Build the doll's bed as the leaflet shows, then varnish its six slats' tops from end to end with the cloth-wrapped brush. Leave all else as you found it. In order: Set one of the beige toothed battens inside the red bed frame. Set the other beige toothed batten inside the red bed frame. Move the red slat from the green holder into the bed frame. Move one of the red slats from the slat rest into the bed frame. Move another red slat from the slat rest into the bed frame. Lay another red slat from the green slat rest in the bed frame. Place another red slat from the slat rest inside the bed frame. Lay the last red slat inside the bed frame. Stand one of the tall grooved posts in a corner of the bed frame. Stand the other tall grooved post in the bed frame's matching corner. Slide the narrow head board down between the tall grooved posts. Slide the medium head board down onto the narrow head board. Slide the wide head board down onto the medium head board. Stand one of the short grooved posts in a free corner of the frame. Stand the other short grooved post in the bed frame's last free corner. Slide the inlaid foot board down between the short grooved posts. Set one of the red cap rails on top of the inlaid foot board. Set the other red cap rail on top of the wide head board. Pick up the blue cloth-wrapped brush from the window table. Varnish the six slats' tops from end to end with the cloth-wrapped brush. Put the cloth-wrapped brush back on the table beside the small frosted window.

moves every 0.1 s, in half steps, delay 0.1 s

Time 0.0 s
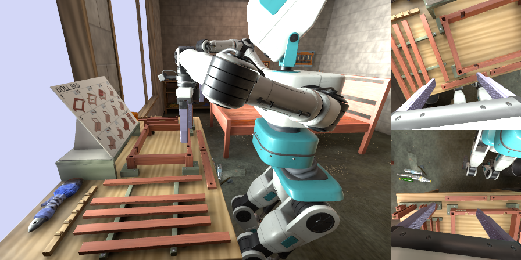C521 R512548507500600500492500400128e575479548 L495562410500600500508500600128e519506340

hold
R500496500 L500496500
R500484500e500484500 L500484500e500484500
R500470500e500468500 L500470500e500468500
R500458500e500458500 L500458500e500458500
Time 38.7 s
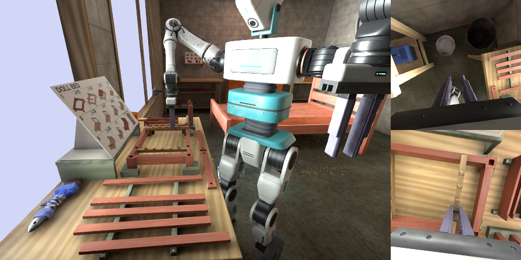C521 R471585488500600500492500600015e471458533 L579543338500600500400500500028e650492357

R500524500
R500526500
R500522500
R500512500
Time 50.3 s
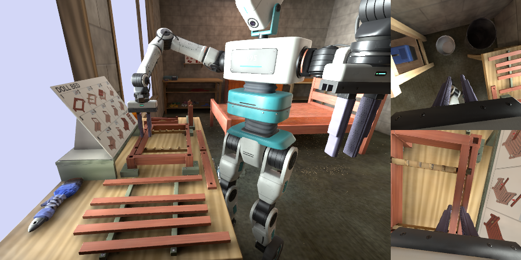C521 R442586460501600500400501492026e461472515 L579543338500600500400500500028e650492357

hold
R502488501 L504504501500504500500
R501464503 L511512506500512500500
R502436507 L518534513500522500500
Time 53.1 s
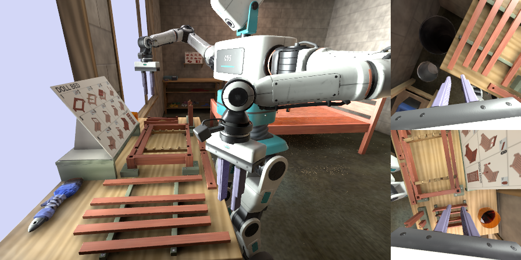C521 R436543516500600500403500524030e487459567 L522580343500600500436500577031e598500333

L503500499 B503500489
R501498496 L505500498 B500500492
B498500482
R499502502 L497500501 B497500467
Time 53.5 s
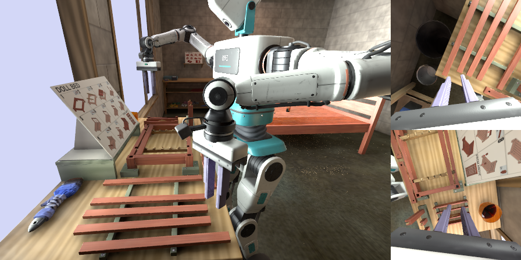C521 R436543521500600500404500528030e490459570 L516580344500600500439500579031e589500330

R500502504 B497500453
B496500443
B496500435
R502500501 L500500500 B495501430
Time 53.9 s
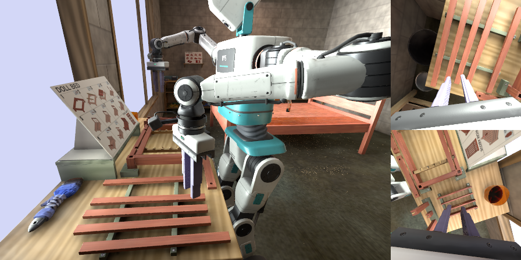C521 R448543541500600500410500543030e506459580 L499580355500600500452500588031e571500329

R501500503 B495501427
B495500428
B495500431
B495500437
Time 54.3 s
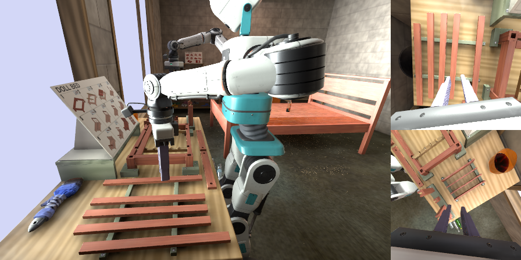C521 R466543564500600500420500559030e534459591 L480580371500600500470500595031e543500332

L500500500 B496500445
B497500455
R498500499 B498501468
R499500497 L501500498 B499500482
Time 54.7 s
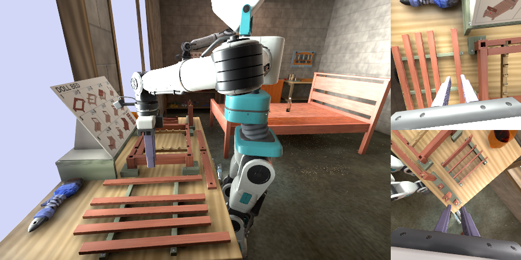C521 R486543580500600500431500572030e558459596 L466580388500600499487500599031e522500339

hold
R497500497500500500500 L501500498
R498500499
hold
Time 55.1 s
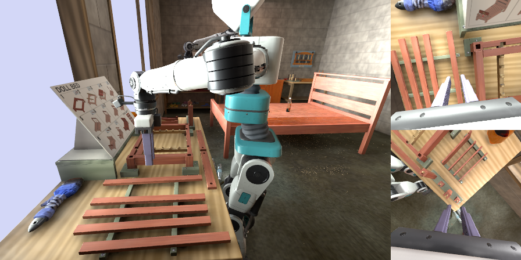C521 R489543582500600500433500574030e561459596 L464580391500600500490500600031e518500341

hold
hold
L501502498
L499506497
L499516497501498498500
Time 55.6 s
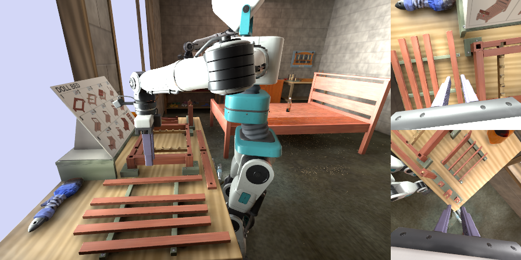C521 R489543582500600500433500574030e561459596 L464580390500600500490500600031e519500340

L500524500
L500516500
hold
L500500500
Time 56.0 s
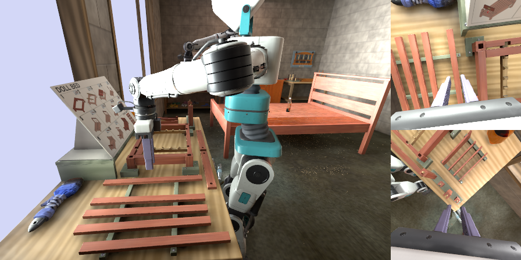C521 R489543582500600500433500575030e561459596 L464584390501600500489500599031e518501341

hold
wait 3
L500520500499500502500
L499540502
L499552502
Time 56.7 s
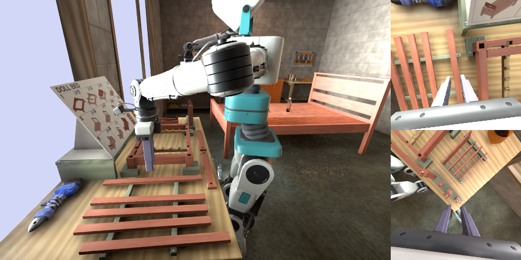C521 R489543583500600500433500575030e561459596 L464587390500600500489500599031e518501341

L500554500501500503500
L500546500
L500534500
L500518500
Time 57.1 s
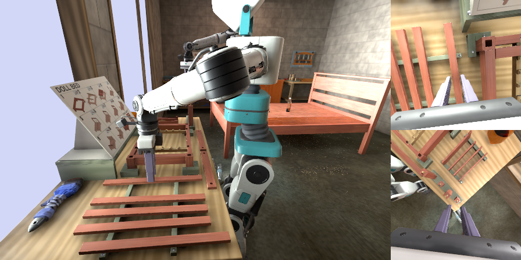C521 R489543582500600500433500574030e561459596 L464596390499600500489500599031e516504342

L500506500
hold
hold
L500500500500500500469
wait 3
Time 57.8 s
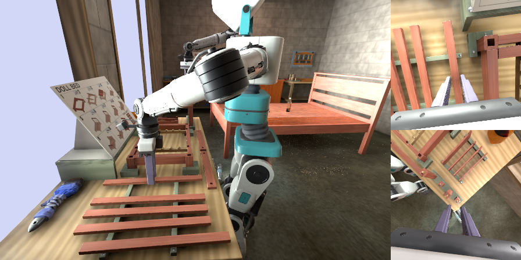C521 R489543582500600500433500575030e561459596 L464599390499600500489500599031e515504342

hold
hold
L500496500
L499476502
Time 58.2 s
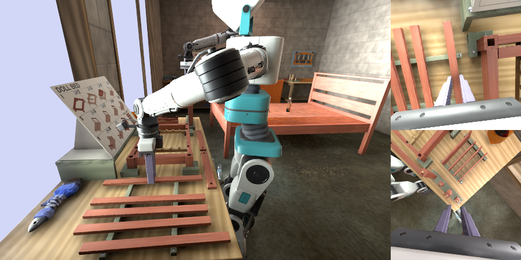C521 R489543582500600500433500575030e561459596 L464599390499600500489500599023e515504342

L499454504
L497434514501492498500
L494424528501480498500
L491434548500468500500
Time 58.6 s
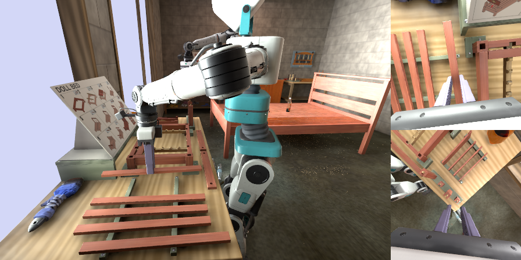C521 R489543582500600500433500575030e561459596 L463588393499600500485499599023e517503341

L489448564500458500500
L487466574500450500500e441494533
L485480580500446500500
L484486584500444500500
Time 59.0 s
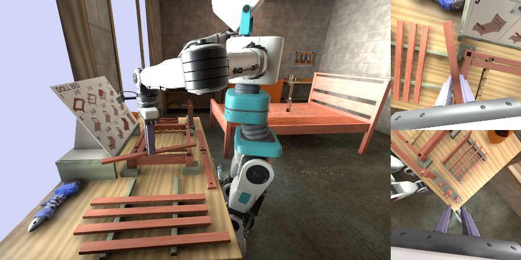C521 R489543582500600500433500575030e561459596 L461578405499600500458500591023e508501346

L481488589503442499500
L481490589502440501500
L483494590502438501500
L483496590502438501500
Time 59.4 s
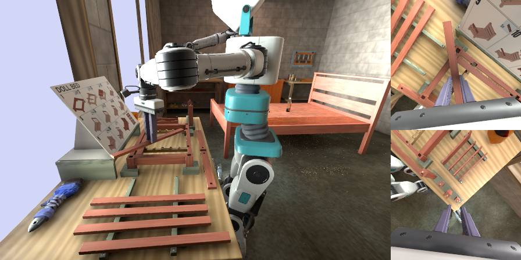C521 R489543582500600500433500574030e561459596 L457575426499600499420500560023e493502358

L481496589502440501500e448500570
L482498587502442501500e454498572
L484502584502444501500e461502571
L485512573502450501500
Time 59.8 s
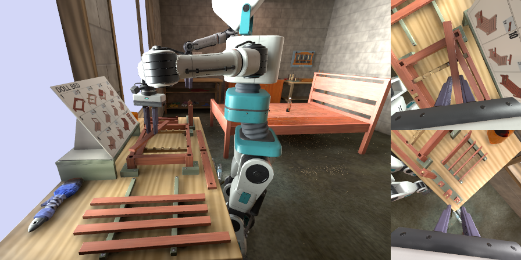C521 R489543583500600500433500574030e561458596 L453575446500600500402500518023e481502374

L488522560499458502500
L493532536499474502500
L496536516502490501500
L499522504
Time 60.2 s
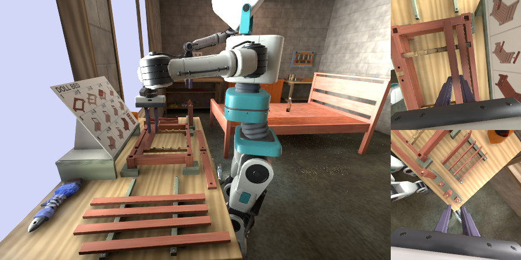C521 R489543583500600500433500575030e561458596 L451579456500600499400499493023e476505386

hold
hold
L500500500
hold
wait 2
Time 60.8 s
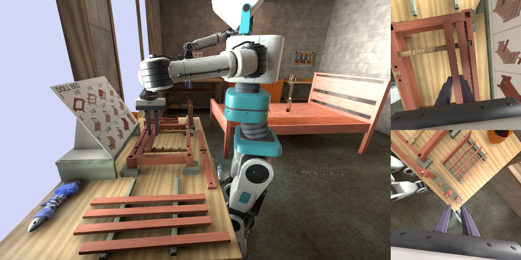C521 R489543582500600500433500575030e561458596 L451582457499600500400499492023e476507386

L500504496496498499500
L499508491493498497500
L500510494
L501510498497500501500
L500506504
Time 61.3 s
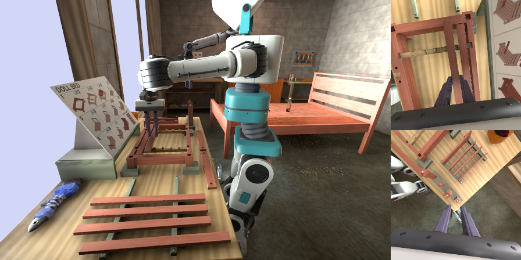C521 R489543583500600500433500575030e561458596 L451583456501600497400501491023e476507388

L498502510
L499504508503500499500
L499508502504500500500
hold
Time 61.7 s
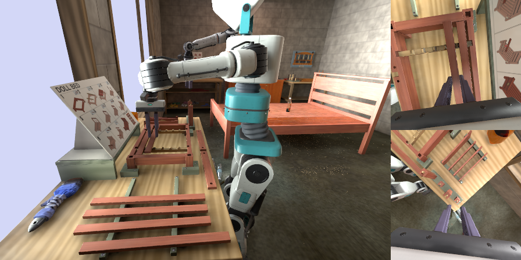C521 R489543583500600500433500575030e561458596 L451585457501600496400500491023e475508389

hold
hold
L500500500500500500510
L500500500500500500508
hold
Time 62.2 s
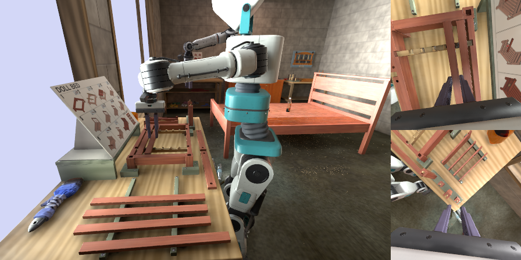C521 R489543583500600500433500575030e561458596 L451586457500600498400500491023e476508388

hold
L501496498
L504482491500496500500
L506466479502488501500
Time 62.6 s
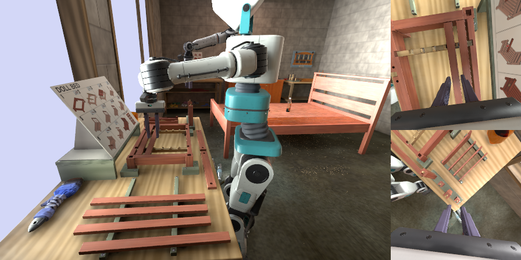C521 R489543583500600500433500575030e561458596 L451585457500600498400500491031e476508388

L511472449502474501500
L516488416500460500500
L522498395501448498500
L526502386501442498500
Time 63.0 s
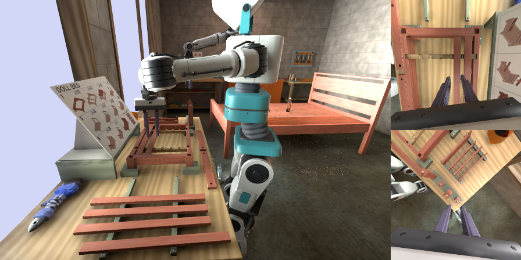C521 R489543583500600500433500575030e561458596 L453580446500600499404499473031e480506377

L525502381500442500500
L526500379500442500500
L526500379500440500500
L526502379500440500500
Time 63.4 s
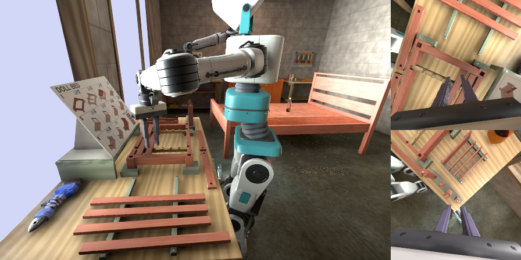C521 R489543582500600500433500575030e561458596 L459580420500600500425500434031e496504355

L524502379500440500500
L524502379500440500500
L525500381500442500500
L526500386498444499500
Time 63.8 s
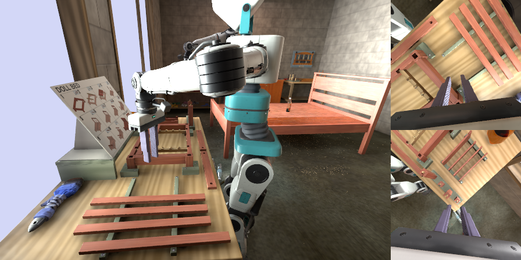C521 R489543582500600500433500575030e561458596 L464581393499600501462501407031e518501341

L521502399498450499500e572490480
L517504415498458499500e554496486
L511512442500472500500e535498492
L506520466500484500500e514498497
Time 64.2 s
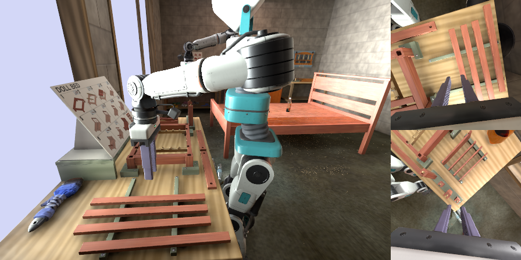C521 R489543582500600500433500575030e561459596 L469581371499600500500500400031e534499336

L504516484498492499500e503500499
Le498500499
hold
hold
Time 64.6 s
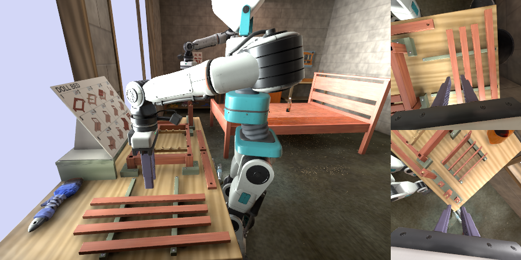C521 R489543582500600500433500575030e561459596 L470584366499600500508500400031e536498335

hold
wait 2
L500520500
L500540500
L500552500501502498500
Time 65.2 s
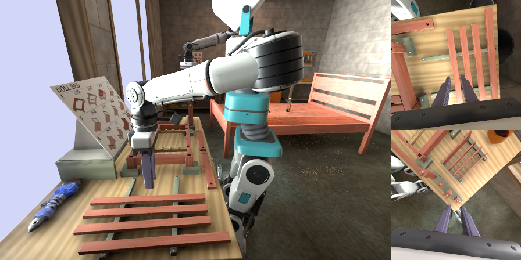C521 R489543583500600500433500574030e561459596 L470585367499600500508500400031e536498335

L502554501
L500546500
L500534500
L500516500
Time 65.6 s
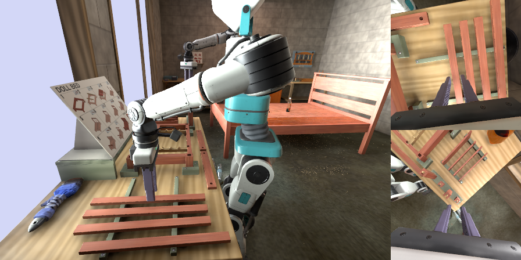C521 R489543582500600500433500574030e561459596 L470597367501600500507500400031e532500336

hold
L500500500
hold
L500500500500500500469
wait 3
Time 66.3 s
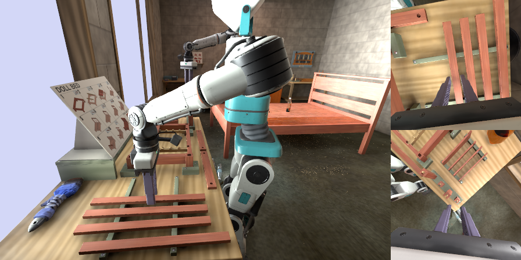C521 R489543582500600500433500575030e561459596 L470599367500600500507500400031e531500336

hold
hold
L500496500
L500478500
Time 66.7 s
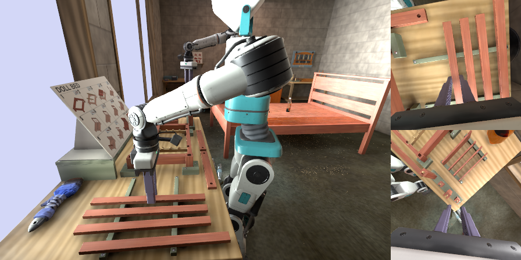C521 R489543582500600500433500575030e561459596 L470599367500600500507500400023e531500336

L502458505500502500500
L510442525500510500500
L520436548500522500500
L527446576500536500500
